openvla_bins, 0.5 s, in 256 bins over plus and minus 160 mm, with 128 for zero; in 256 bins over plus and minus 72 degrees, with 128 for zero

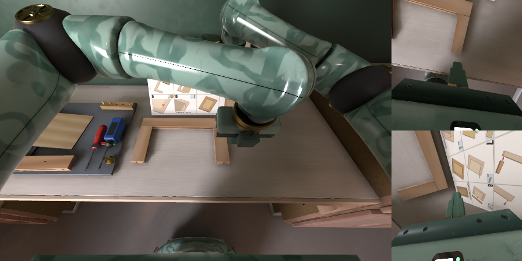R 96 -171 521, -1 42 91, 1 -91 42, 0. L 97 22 374, 0 39 92, 100 1 -1, 0. Base. Head 0 53. Camera 1269, 0 -60 -80

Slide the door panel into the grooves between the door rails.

128 128 128 128 128 128 0 128 128 128 128 128 128 0 124 183 128 128 128
